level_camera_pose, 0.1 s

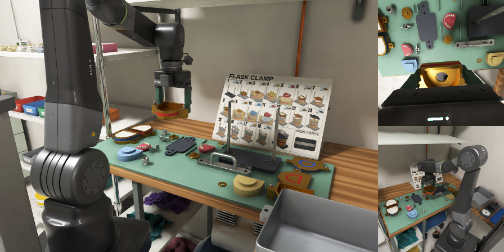R -55 241 874, 0 100 0, 86 0 -51, 96. Base. Camera 448, -1 33 94, 100 2 0
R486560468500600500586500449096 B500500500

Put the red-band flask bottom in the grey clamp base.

R501557463500600500586500449086
